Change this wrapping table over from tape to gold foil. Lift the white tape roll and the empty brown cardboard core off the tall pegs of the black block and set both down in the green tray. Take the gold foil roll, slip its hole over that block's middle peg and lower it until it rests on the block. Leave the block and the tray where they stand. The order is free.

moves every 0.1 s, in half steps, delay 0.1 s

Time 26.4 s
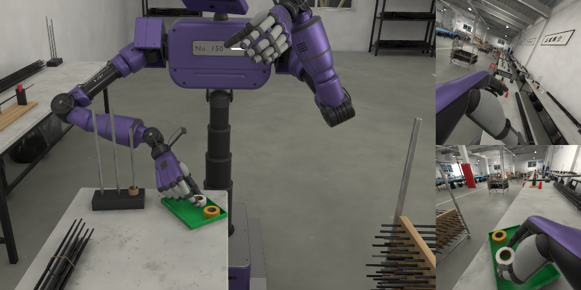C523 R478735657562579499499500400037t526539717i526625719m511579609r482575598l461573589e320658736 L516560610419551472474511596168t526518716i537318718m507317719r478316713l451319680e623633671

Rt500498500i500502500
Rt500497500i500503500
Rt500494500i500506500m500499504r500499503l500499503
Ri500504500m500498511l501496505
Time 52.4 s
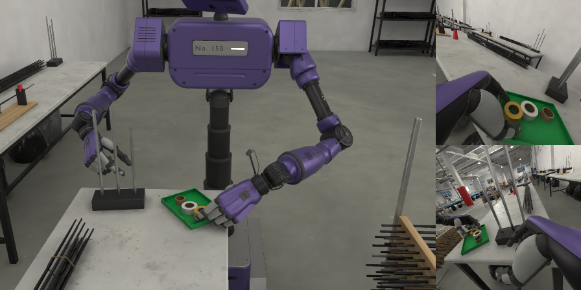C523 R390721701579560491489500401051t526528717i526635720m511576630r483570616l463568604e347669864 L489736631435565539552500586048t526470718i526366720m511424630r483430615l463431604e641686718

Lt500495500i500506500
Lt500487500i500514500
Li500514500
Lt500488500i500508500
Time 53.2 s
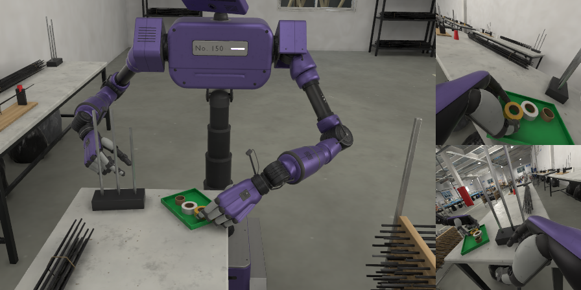C523 R390721701579560491489500401051t526528717i526635720m511576630r483570616l463568604e347669864 L489736631435566539552500586035t526462718i527378719m511424627r483429613l463431602e641686718

Lt501481497i501517497m500500494r500500495l501499496
Lm500500494r500499495l501499496
Lt501482496m500500494r500499495l501499496
Lm500500495r500499495l500499496
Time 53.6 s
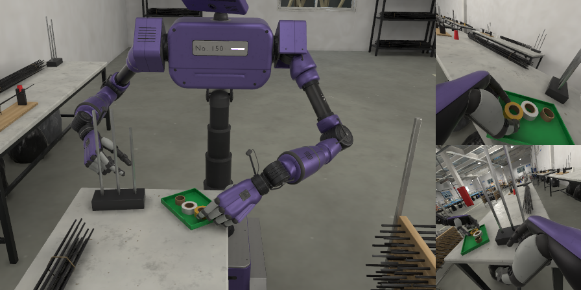C523 R390721701579560491489500401051t526528717i526635720m511576630r483570616l463568604e347669864 L489736631435566539551500586034t526461718i526378720m511425619r483429606l463430596e641686718

Lm500500495r499499495l500499496
L500494504i503518496m500499495r499499495l500499496
L500474504
L498448502m500498497r500498497l500498498
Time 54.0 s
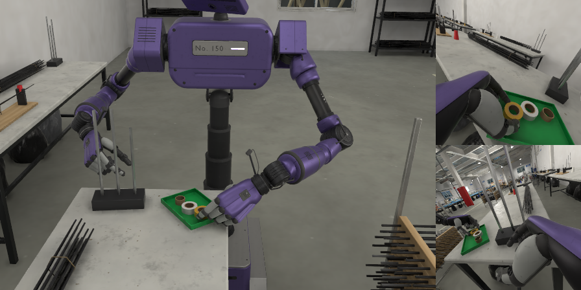C523 R390721701579560491489500401051t526528717i526635720m511576630r483570616l463568604e347669864 L489736631435566539551500586034t526461718i526378720m511424612r483428600l462428591e642686718

L486420500
L470406500m500498498r499497499l500499499
L452402500
L438408501502502498500e452472437
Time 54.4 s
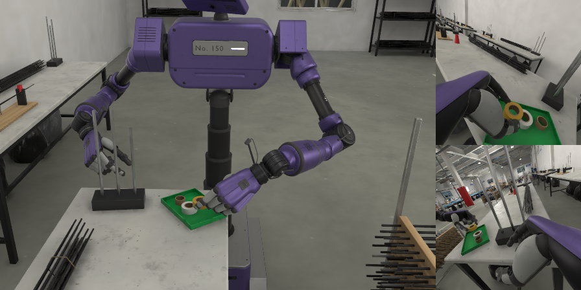C523 R390721701579560491489500401051t526528717i526635720m511576630r483570616l463568604e347669863 L485719631435566538551500586035t526461718i526378720m511422610r482426598l461427589e641682712

L432412502e446472436
L432412502502502500500
L436414504502502500500
L436410506
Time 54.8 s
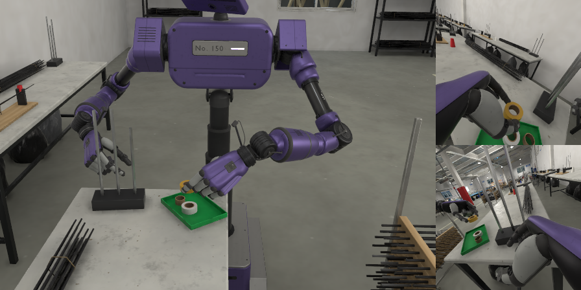C523 R390721701579560491489500401051t526528717i526635720m511576630r483570616l463568604e347669864 L471701631436566540551497586035t526461718i526378720m511421609r482425598l461427589e631676701

L436410508500498500500
L437410510
L439410511498496500500
L441410513
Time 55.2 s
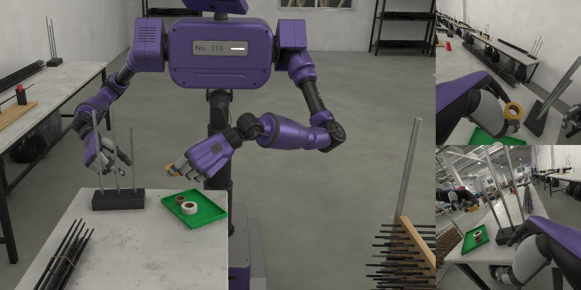C523 R390721701579560491489500401051t526528717i526635720m511576630r483570616l463568604e347669864 L457682632436566540550496586035t526461718i526378720m511421609r482425598l461427589e620671692

L441408515498496500500
L441408515498494500500e442460457
L444408519498494500500
L446406523498494500500
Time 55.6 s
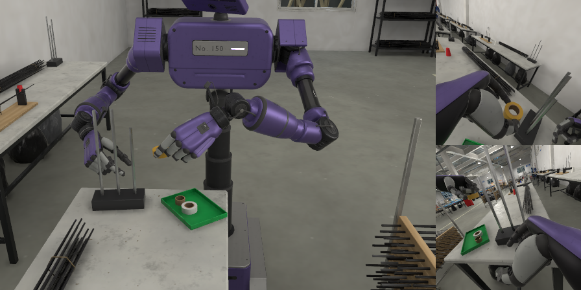C523 R390721701579560491489500401051t526528717i526635720m511576630r483570616l463568604e347670864 L444663634435566537546496589035t526461718i526378720m511421609r482425598l461427589e609663683

L449406524498494500500
L449406524498494500500
L449408526496494502500
L449408530497492504500
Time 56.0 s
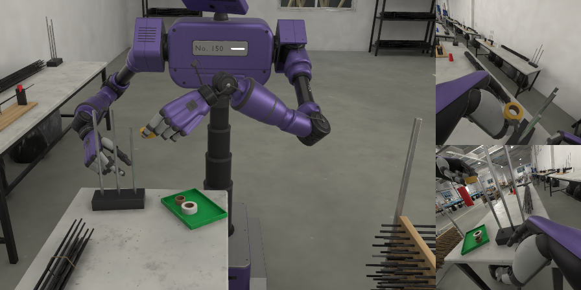C523 R390721701579560491489500401051t526528717i526635720m511576630r483570616l463568604e347670864 L433644638433566533541496591035t526461718i526378720m511421609r482425598l461427589e597654676

L452408534497490504500e443458477
L448412536497490504500
L434428540497492504500
L418448542498494502500e434450484
